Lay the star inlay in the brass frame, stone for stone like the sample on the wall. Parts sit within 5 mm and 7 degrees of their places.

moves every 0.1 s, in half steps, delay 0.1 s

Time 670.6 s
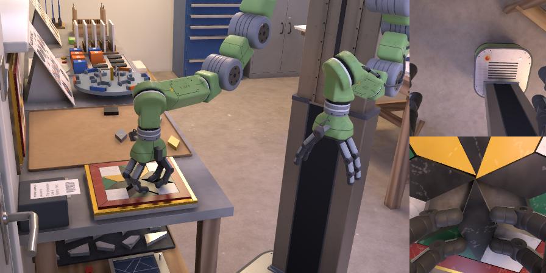C523 R469665533499600500577501564025t518478630i518520631m482520631r482480631e518600594 L584638520500600500425500566126t518574647i518426647m482426647r482574647e631594578

Rt500497500i500503500m500503500r500496500
Ri500503500m500503500
Rr500497500
hold
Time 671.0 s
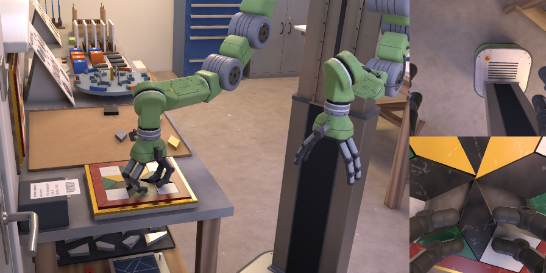C523 R470665533499600500577501564031t518475630i518523631m482523631r482477631e518600594 L584638520500600500425500566126t518574647i518426647m482426647r482574647e631594578

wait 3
R501490504r500499501
R501480506
R499478519500502500500t500501500m500501500r500499500
R497482536t500499500i500502500m500503500r500499499
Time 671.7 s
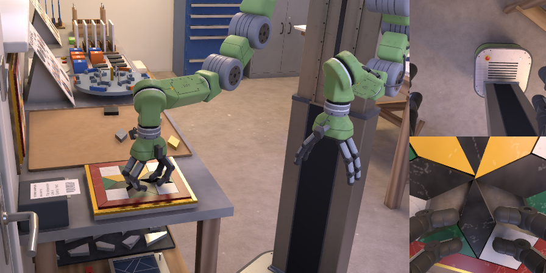C523 R470663533499600500577501564032t518475630i518523631m482523631r482475632e518600594 L584638520500600500425500566126t518574647i518426647m482426647r482574647e631594578

R493490562500504500500
R490496583500506500500
R489500602500508498500
R487500611501508498500
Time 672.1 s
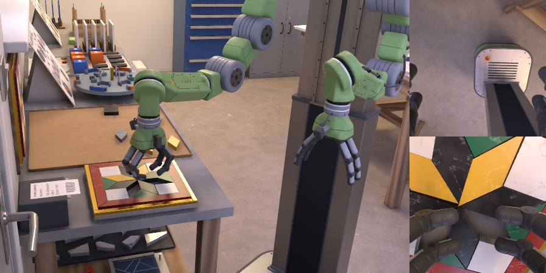C523 R468661545499600500579501561035t518474630i518525631m482526631r482474631e521604603 L584638520500600500425500566126t518574647i518426647m482426647r482574647e631594578

R486500615502508500500
R486500615502508500500
R488500615500508500500
R488500613500508500500
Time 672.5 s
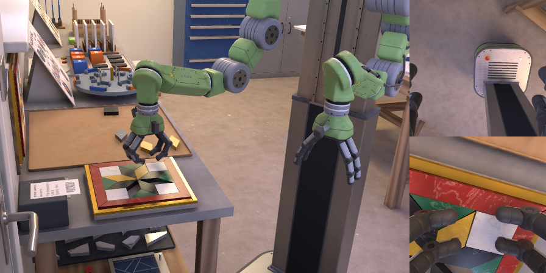C523 R465661569500600500583501556035t518474630i518525631m482526631r482474631e526608616 L584638520500600500424500566126t518574647i518426647m482426647r482574647e631594578

R488500613502508500500
R488502613502508500500
R488510598502506500500
R492518581502504500500
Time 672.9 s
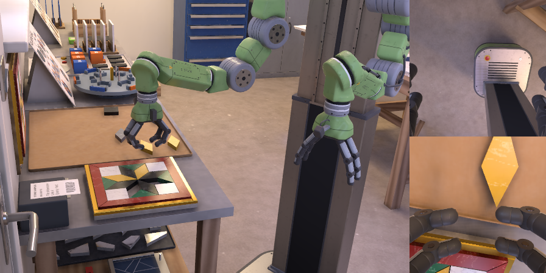C523 R462661593500600499586501551035t518474630i518525631m482526631r482474631e532610626 L584638520500600500424500566126t518574647i518426647m482426647r482574647e631594578

R494518557502504500500
R496514534
R500508515
hold
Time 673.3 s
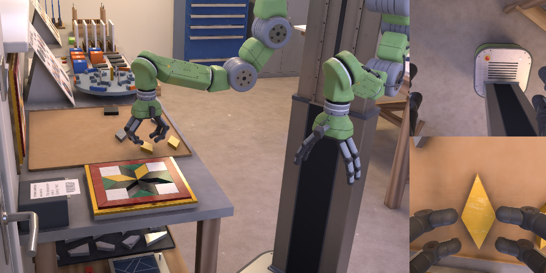C523 R461665606500600499587500549035t518474630i518525631m482526631r482474631e534611629 L584638520500600500424500566126t518574647i518426647m482426647r482574647e631594578

hold
hold
hold
R502506501
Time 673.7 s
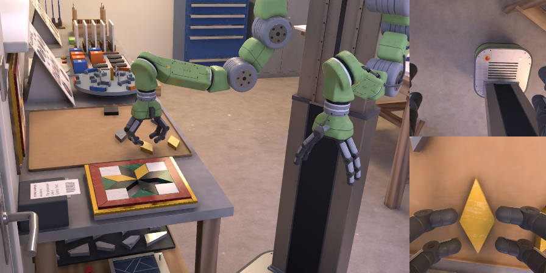C523 R461665607500600500587500549035t518474630i518525631m482526631r482474631e534611629 L584638520500600500425500566126t518574647i518426647m482426647r482574647e631594578

R502514500
R502516500
R500514502
R502510501
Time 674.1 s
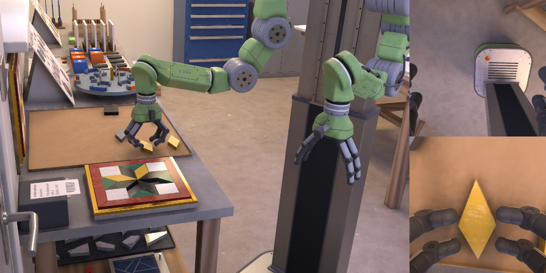C523 R461668606500600500587500549035t518474630i518525631m482526631r482474631e534612629 L584638520500600500425500566126t518574647i518426647m482426647r482574647e631594578

Rt501503501i500497500m500497500r500503500
Rt501505501i500495500m500495500r500505500
Ri500495500m500495500r500505500
Rt500503500i500495500m500495500r500505500
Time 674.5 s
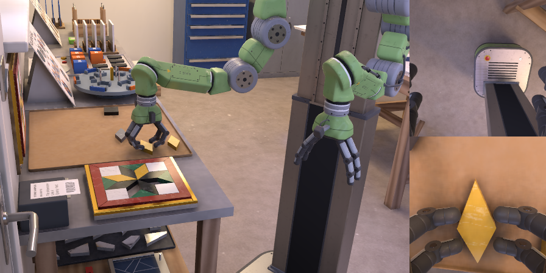C523 R461669606500600500587500549029t519477631i518522631m482523631r482477631e534612629 L584638520500600500425500566126t518574647i518426647m482426647r482574647e631594578

Rt500502500i500495500m500495500r500505500
Rt500503500i500495500m500495500r500505500
Rt500500499i500500499m500499500r500501500
Rt500501498i500495497m500495497r500506497
Rt500505496i500490494m500490494r500511494
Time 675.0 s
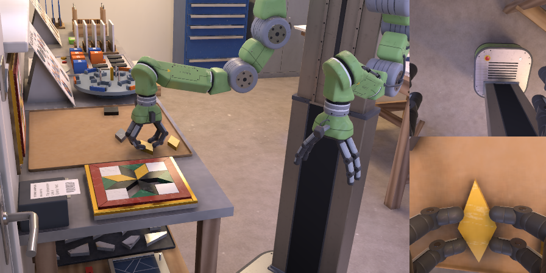C523 R461669606500600500587500549024t519479631i518519631m482519631r482480632e534612629 L584638520500600500425500566126t518574647i518426647m482426647r482574647e631594578

Ri500488494m500488493r500513493
Rt500505498i500490496m500490495r500511495
R500490502
R502478500
R501462496i500490495r500512494
R505454488500496500500t500505497
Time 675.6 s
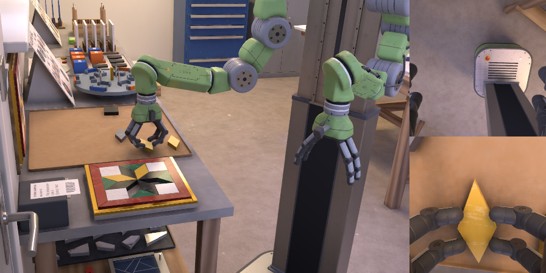C523 R461667606500600500587500549024t519479631i518519631m482519631r482480631e534612629 L584638520500600500425500566126t518574647i518426647m482426647r482574647e631594578

R509458471500486500500t500506497i500488494m500488494r500513493
R512472449500476500500t500507496i500487493m500487493r500514492
R516486426500468500500r500515492
R521494406500460500500
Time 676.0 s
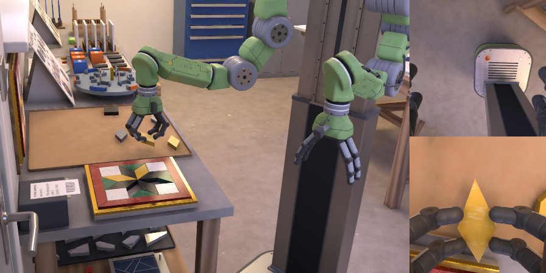C523 R462659600500600500582500557023t519479631i518519631m482519631r482480631e533610627 L584638520500600500424500566126t518574647i518426647m482426647r482574647e631594578

R523498395500454500500
R524498391500452500500
R525498390498452500500
R525498390498452499500
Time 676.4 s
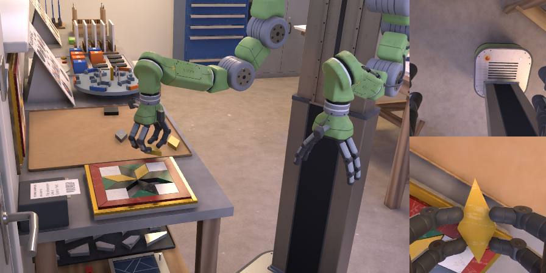C523 R467659576500600501556499583023t519479630i518519631m482519631r482480631e529608618 L583638520500600500425500566126t518574647i518426647m482426647r482574647e631594578

R525498390498450499500
R524498393498452500500
R521502406498458500500
R517504423498466500500
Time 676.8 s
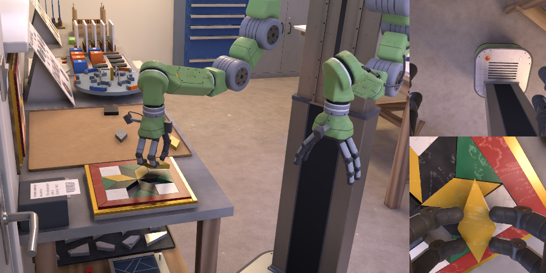C523 R471659555500600501528499596023t519479630i518519631m482519631r482480631e525605609 L584638520500600500425500566126t518574647i518426647m482426647r482574647e631594578

R513508447498476500500
R509510469498486500500
R503506487
hold
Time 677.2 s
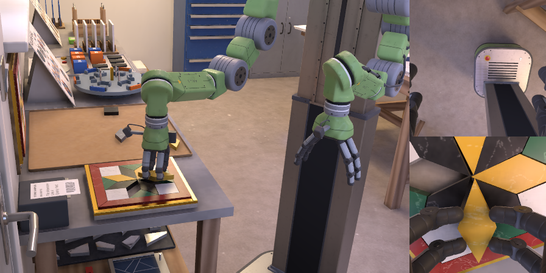C523 R474661542500600501509499600023t519479630i518519631m482519631r482480631e523603602 L584638520500600500425500566126t518574647i518426647m482426647r482574647e631594578

R500498502498500500500
hold
R500498502
R500500502498500500500
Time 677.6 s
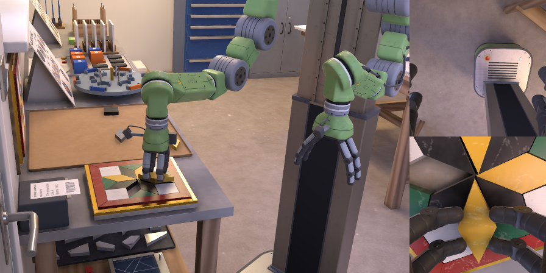C523 R474661542500600500509500600023t519479630i518519631m482519631r482480631e523603602 L584638520500600500424500566126t518574647i518426647m482426647r482574647e631594578

R501502504
R503506503498500500500
R502508501
R500512502
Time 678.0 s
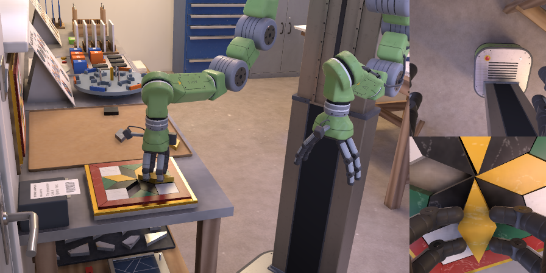C523 R474662542500600499509501600023t519479630i518519631m482519631r482480631e523603602 L584638520500600500424500566126t518574647i518426647m482426647r482574647e631594578

R500512502
R502510501t499506497
R502504501t500505498i500490495m500490495r500512494
R500502502t500502499i500496498m500496498r500504498
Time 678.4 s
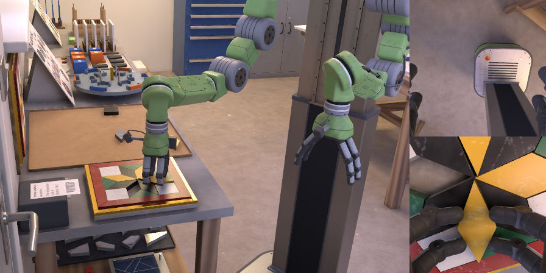C523 R474665542500600499509501600023t519479630i518519631m482519631r482480631e523604602 L584638520500600500425500566126t518574647i518426647m482426647r482574647e631594578

Rt501500500i500501500m500501500r500499500
Rt500498500
R502498501t500497500i500503500m500503500r500498500
Rt500496500i500505500m500505500r500496500
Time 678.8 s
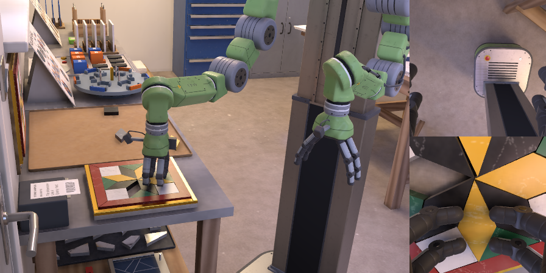C523 R474665542500600499509501600024t519479631i518519631m482519631r482479631e523604602 L584638520500600500424500566126t518574647i518426647m482426647r482574647e631594578

Rt500498500
Rt499500500
Rr500500499
hold
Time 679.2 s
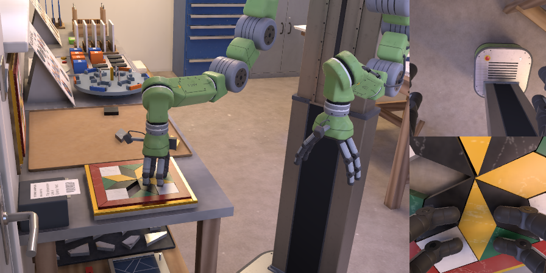C523 R474665542500600499509501600032t519476631i518524631m482524631r482476631e523604602 L584638520500600500425500566126t518574647i518426647m482426647r482574647e631594578

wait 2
R500490502
R501482504500502500500
R502480514500508500500
R506482530500514500500t500498500i500501500m500501500r500498500
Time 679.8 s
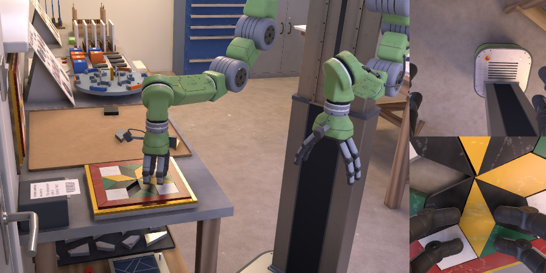C523 R474663542499600499509501600032t518476631i518524631m482524631r482476631e523604603 L584638520500600500424500566126t518574647i518426647m482426647r482574647e631594578

R507488550500522500500
R507494568500530500500
R510498586500540500500
R513500598501546498500
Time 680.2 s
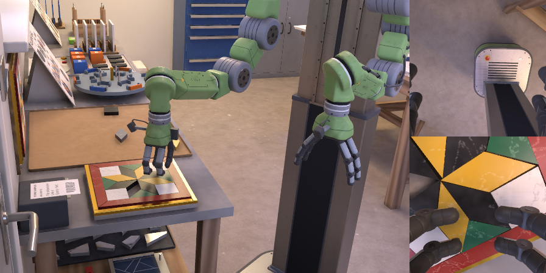C523 R475661552499600499525502597034t518475631i518525631m482525631r482475631e527606610 L584638520500600500425500566126t518574647i518426647m482426647r482574647e631594578

R512502604501550498500
R512500602502550500500
R512500604502550500500
R510500605502550500500
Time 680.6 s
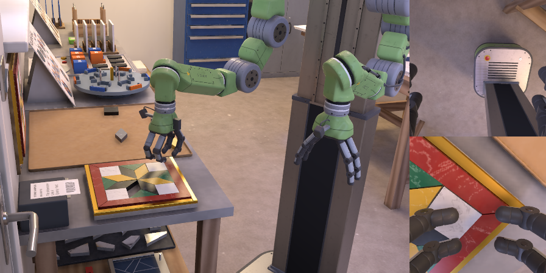C523 R478661573499600499557502582034t518475631i518525631m482525631r482475631e536610623 L584638520500600500424500566126t518574647i518426647m482426647r482574647e631594578

R513500606501550498500
R512500604502550500500
R512502604502550500500
R511506600502548500500
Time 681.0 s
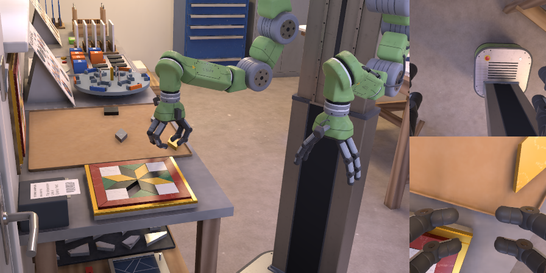C523 R480661595500600498583501556034t518475631i518525631m482525631r482475631e547611632 L584638520500600500424500566126t518574647i518426647m482426647r482574647e631594578

R510512586502540500500
R507518568504532499500
R504518547504522499500
R503514528502514500500
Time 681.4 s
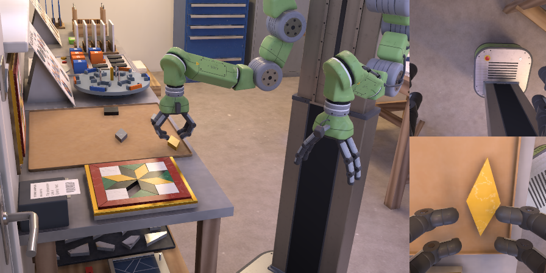C523 R482663614500600499596501528034t518475631i518525631m482525631r482475631e555612635 L584638520500600500424500566126t518574647i518426647m482426647r482574647e631594578

R503508514
hold
hold
hold
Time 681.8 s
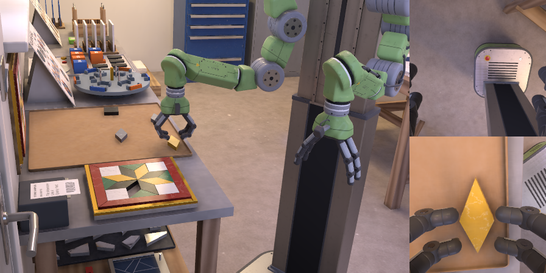C523 R483665617500600500597500522034t518475631i518525631m482525631r482475631e557612635 L584638520500600500425500566126t518574647i518426647m482426647r482574647e631594578

hold
hold
R498500500
hold
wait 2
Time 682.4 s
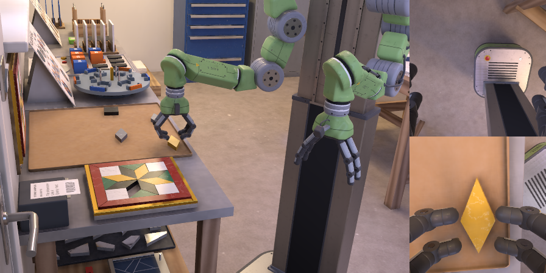C523 R482665617500600500597500522034t518475631i518525631m482525631r482475631e557612635 L584638520500600500425500566126t518574647i518426647m482426647r482574647e631594578

R502506500
R504514499
R502518500
R502516501
R500510502
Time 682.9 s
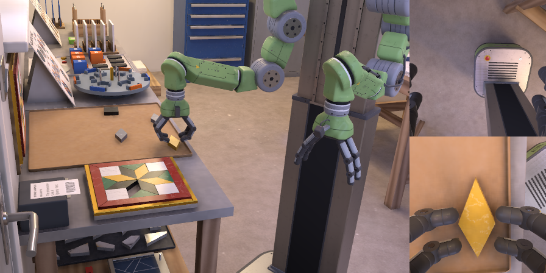C523 R483668617500600500597500522034t518475631i518525631m482525631r482475631e557612635 L584638520500600500425500566126t518574647i518426647m482426647r482574647e631594578

hold
R500502500
Rt500504500i500497500m500497500r500503500
Rt500506500i500494500m500494500r500505500
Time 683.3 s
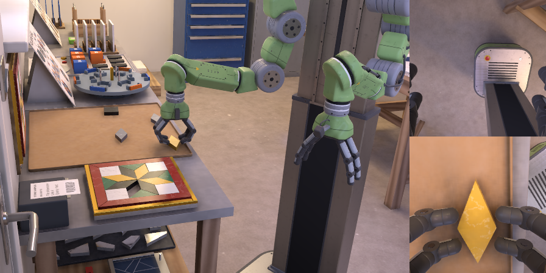C523 R482669617500600500597500522034t518475631i518525631m482525631r482475631e557613635 L584638520500600500425500566126t518574647i518426647m482426647r482574647e631594578

Rr500505500
Rt500503500i500494500m500494500r500505500
Rt500502500i500494500m500494500r500505500
Rt500497500i500499499m500499499r500505500
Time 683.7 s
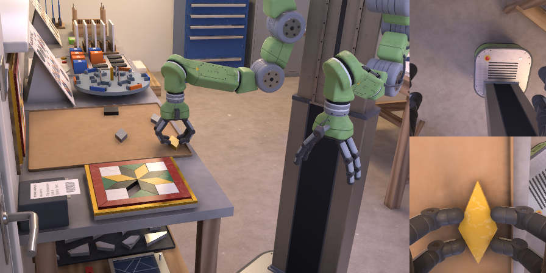C523 R482669617500600500597500522024t518480631i518520631m482520631r482480631e557613635 L584638520500600500425500566126t518574647i518426647m482426647r482574647e631594578

Rt500500498i500496497m500496497r500504498
Rt500503497i500491495m500491495r500509496
Rt500507496i500487493m500487493r500513493
Rt500506497i500488494m500488494r500512494
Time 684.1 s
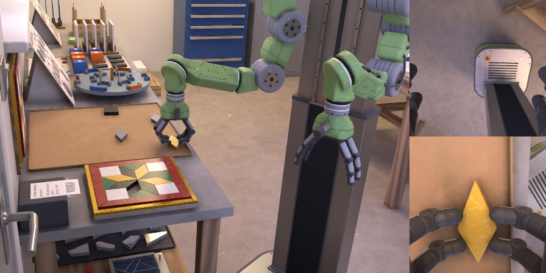C523 R482669617500600500597500522024t518479630i518519631m482519631r482480631e557613635 L584638520500600500425500566126t518574647i518426647m482426647r482574647e631594578

R502498500
R502490500
R500478500
R499462496
R498452490500502500500
